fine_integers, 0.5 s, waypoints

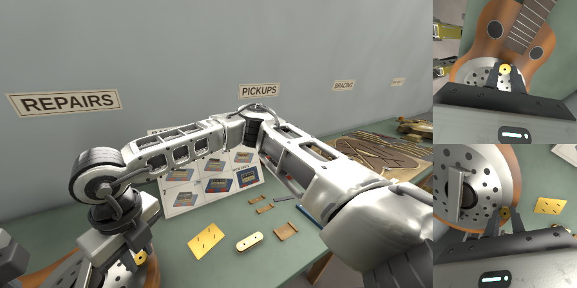R 334 -4 107, 0 0 -100, 47 -88 0, 24. L 358 171 107, 0 0 -100, 99 11 0, 23. Base. Camera 117 -49 441, 75 -48 -45, -54 -84 0
33438,-420,10715,30430,7671,-31,2355,35798,17065,10726,-20936,-23380,-39,2340,0,0,0

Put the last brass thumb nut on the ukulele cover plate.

33400,-369,10095,30960,5255,-19,0,35805,17017,10159,-22718,-21659,-14,0,-4,1,-1
